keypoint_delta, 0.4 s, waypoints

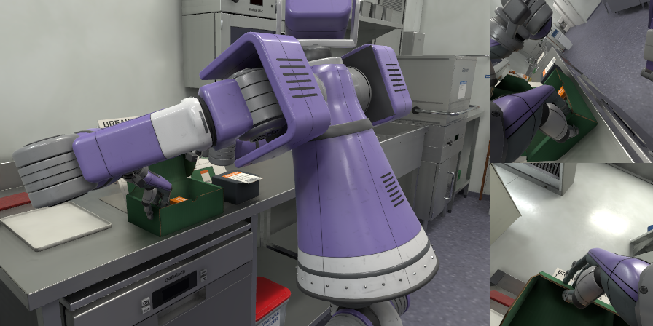R -250 226 1062, -76 51 42, -38 -86 35, 11, tips 17 34 124, 27 58 125, 3 61 125, -13 61 123. L -231 387 933, -19 97 18, -68 0 -73, 4, tips 15 -37 124, 19 -56 126, 4 -57 125, -13 -56 121. Base. Camera 1344, 0 26 97, 100 -1 0

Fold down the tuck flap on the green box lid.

R505476494531544474505519497t498488500i494513500m502513499r502512498 L499502500504501503498501497t501493498i500505499m500502500r500501500 B500500500
